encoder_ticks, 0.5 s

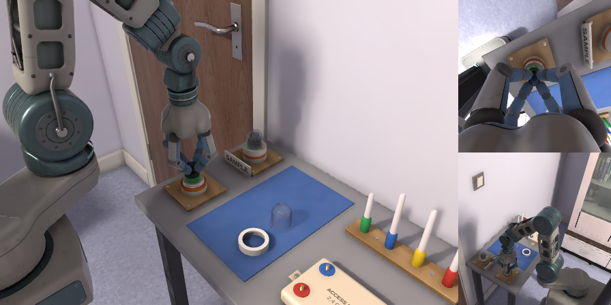R joints -25 27 5 140 0 35 68, 465 57 75, 0 -1 -100, 33 -94 1, 18, tips 0 -19 154, 18 0 154, 0 18 155, -19 0 154. Torso joints 524. Camera 75 -551 591, 52 64 -56, 75 -66 -4
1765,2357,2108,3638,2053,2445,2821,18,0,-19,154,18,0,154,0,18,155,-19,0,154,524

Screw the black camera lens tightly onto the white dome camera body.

1769,2352,2105,3639,2053,2447,2796,39,0,-30,156,30,0,157,0,30,157,-29,0,156,524
